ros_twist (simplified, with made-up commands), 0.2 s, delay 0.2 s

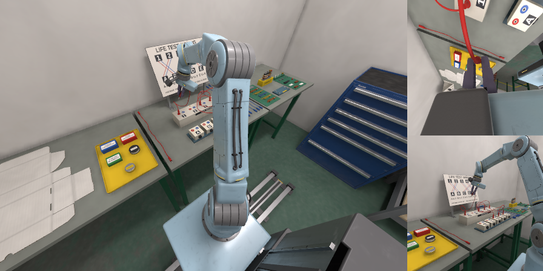R 597 -150 1115, 20 21 -96, -85 -44 -28, 11. Base. Camera 4 137 1498, 54 -40 -74, -60 -80 0

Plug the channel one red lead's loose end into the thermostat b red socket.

twist: {linear: {x: -0.107, y: -0.104, z: 0.009}, angular: {x: -0.43, y: -0.57, z: 0.89}}
gripper: {position: 0.000}
cmd_vel: {linear: {x: 0.000, y: 0.000}, angular: {z: 0.00}}
